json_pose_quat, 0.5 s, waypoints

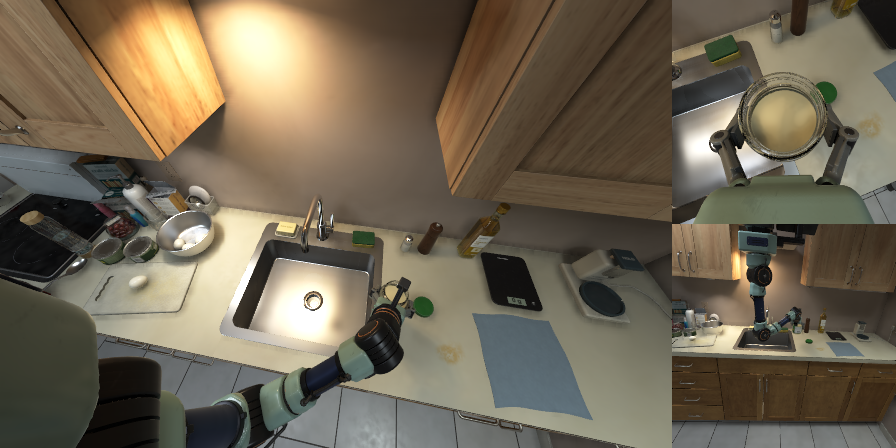R 313 328 187, 25 70 -67, 94 -34 0, 83. Base. Camera 188 74 825, -10 60 -79, 99 16 0
{"arm": {"position": [0.313, 0.328, 0.187], "rotation": [0.233, -0.748, -0.527, -0.329], "gripper": 0.083}, "base": [0.000, 0.000, 0.000]}

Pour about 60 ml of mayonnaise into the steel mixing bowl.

{"arm": {"position": [0.313, 0.328, 0.189], "gripper": 0.058}, "base": [-0.039, 0.000, 0.000]}
